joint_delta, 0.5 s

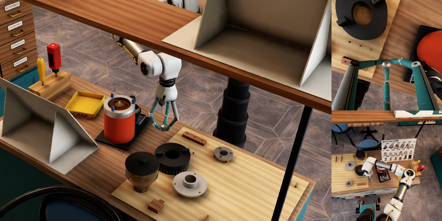R joints 77 43 -88 107 -102 86 -17, 442 -111 900, 0 0 -100, -16 -99 0, 19, tips 0 -16 198, 13 8 199, -13 8 198. Torso joints 405. Base. Camera 1653 625 1991, -70 -42 -58, -55 83 6

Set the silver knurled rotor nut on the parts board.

R468493472477464456492486t500517494i477485489m521485490 T501 B500500500
